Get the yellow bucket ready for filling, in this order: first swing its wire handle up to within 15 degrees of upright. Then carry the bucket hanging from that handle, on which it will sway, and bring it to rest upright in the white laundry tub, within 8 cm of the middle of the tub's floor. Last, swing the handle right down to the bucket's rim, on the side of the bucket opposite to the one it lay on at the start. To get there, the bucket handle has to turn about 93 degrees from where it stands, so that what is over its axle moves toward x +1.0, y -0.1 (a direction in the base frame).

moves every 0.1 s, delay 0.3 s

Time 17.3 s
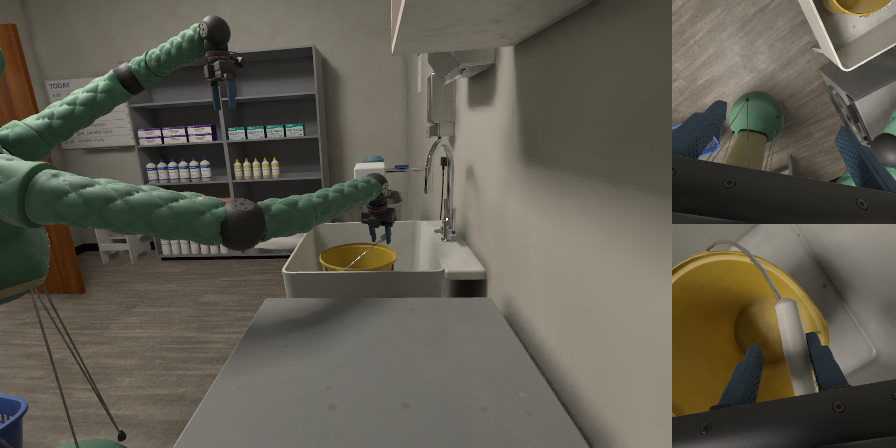C515 R536600556509594532588507454044e442547446 L414480550500600500563500423110e305443614

R505522496
R503519496
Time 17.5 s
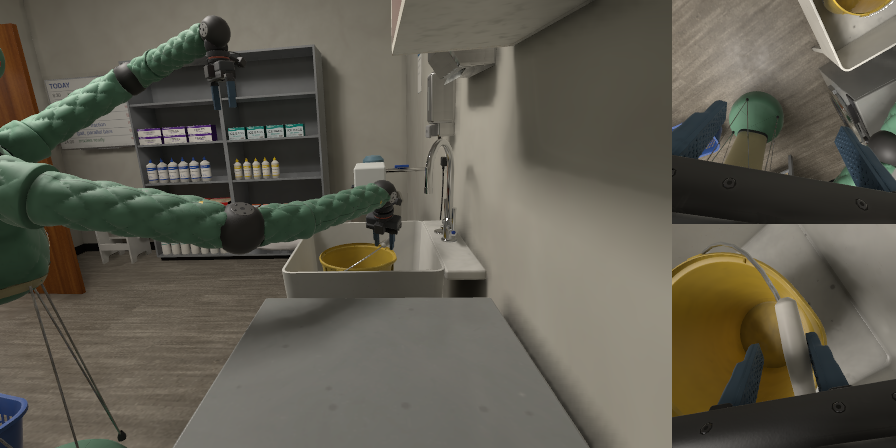C515 R538603555506593536588513454044e441549448 L414480551500600500563500423110e305443614

R500517498
R499516498
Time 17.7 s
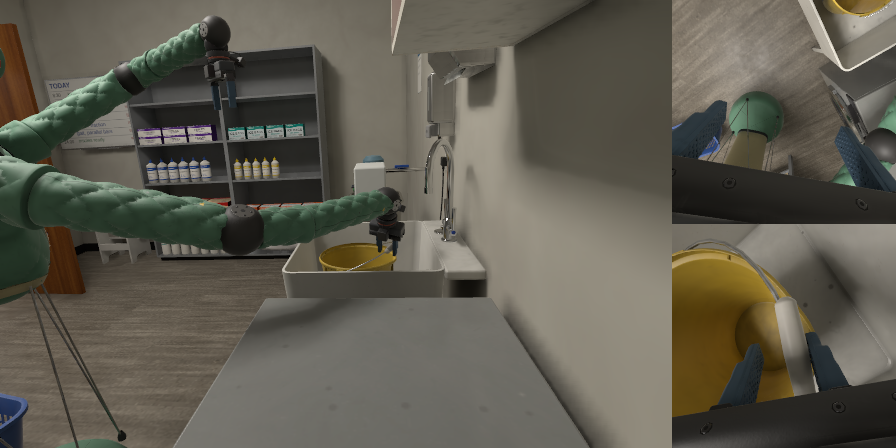C515 R541610553505593537588514454045e440551450 L414480551500600500563500423110e305443614

R499515499
R499513498
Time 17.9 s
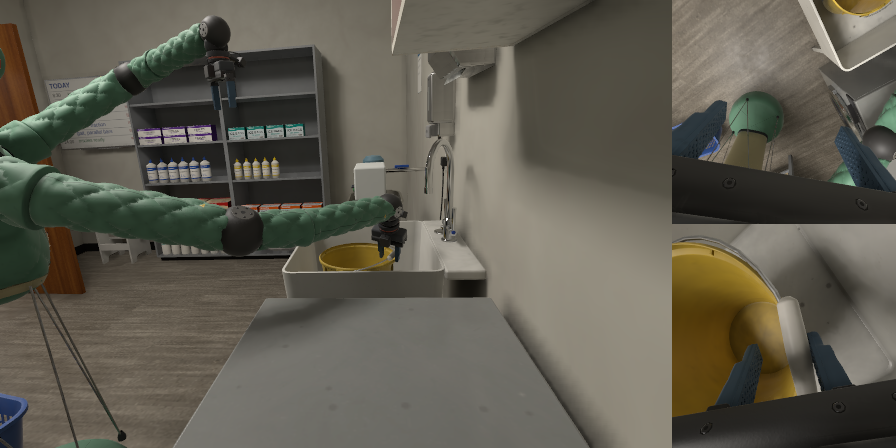C515 R542615553505593537588514454047e439552452 L414480551500600500563500423110e305443614

R497510499
R497505499
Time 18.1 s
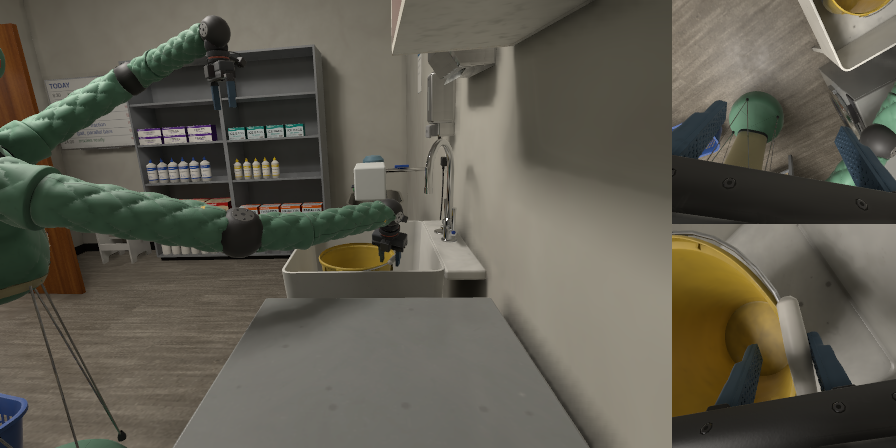C515 R542619552505593537588514454047e439553454 L414480551500600500563500423110e305443614

hold
hold
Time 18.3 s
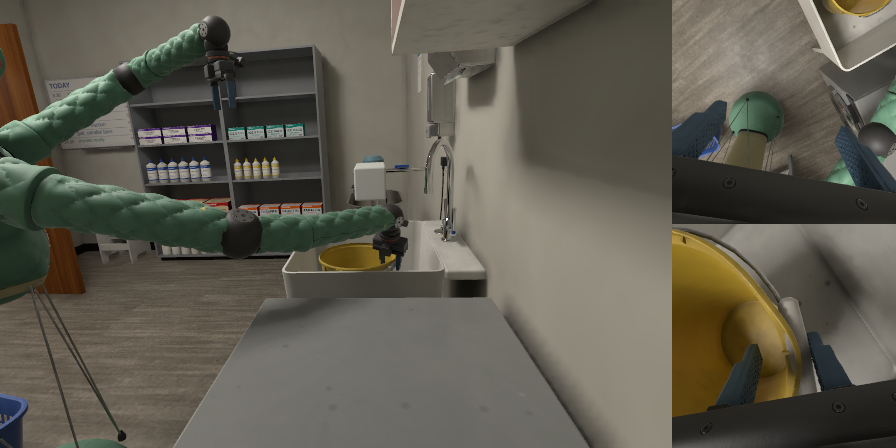C515 R542622552505593537588514454047e438554455 L414480551500600500563500423110e305443614

hold
hold
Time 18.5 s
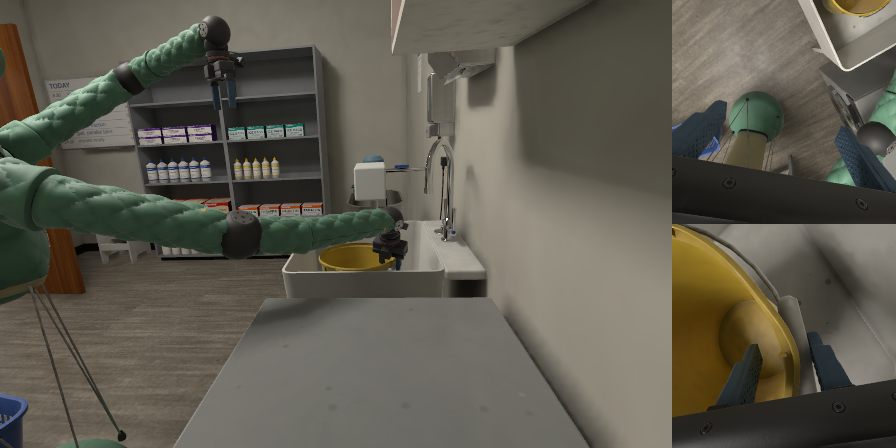C515 R542624552505593537588514454047e438555456 L414480551500600500563500423110e305443614

hold
hold
R498497499
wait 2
R499489495
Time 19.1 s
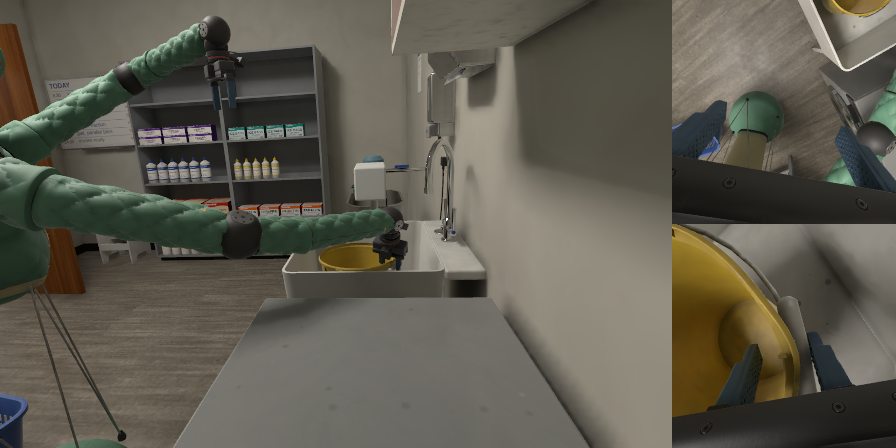C515 R542624552505593537588514454047e438555456 L414480551500600500563500423110e305443614

R501480491
R500468486e504487496
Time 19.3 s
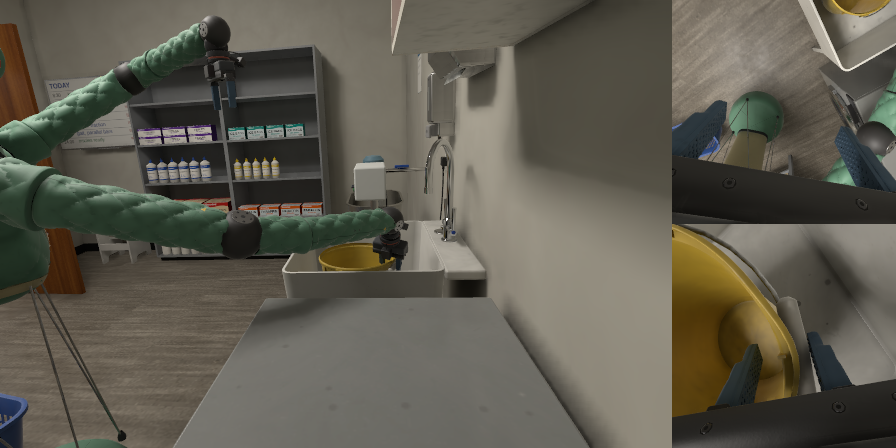C515 R542624552505593537588514454047e437555456 L414480551500600500563500423110e305443614

R495458484500500500506e507487485
R490451481e507488475
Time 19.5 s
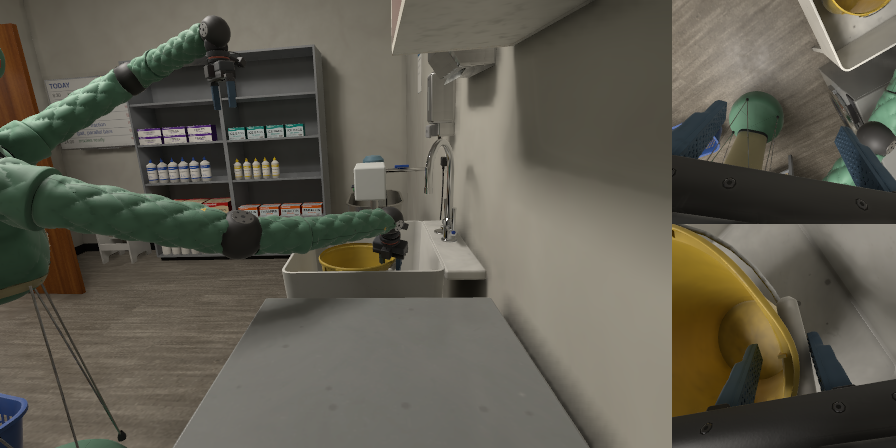C515 R543623552505593537588514454047e438555455 L414480551500600500563500423110e306443614

R483448481500500500525e507490472
R478450482e505491471
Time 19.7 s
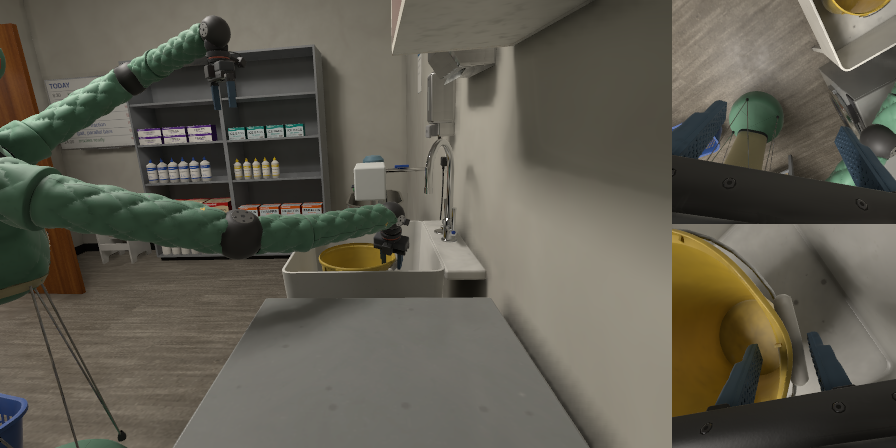C515 R543618549505593537588514454047e439553450 L414480551500600500563500423110e306443614

R473452484501499501521e504492472
R467455485e503493471
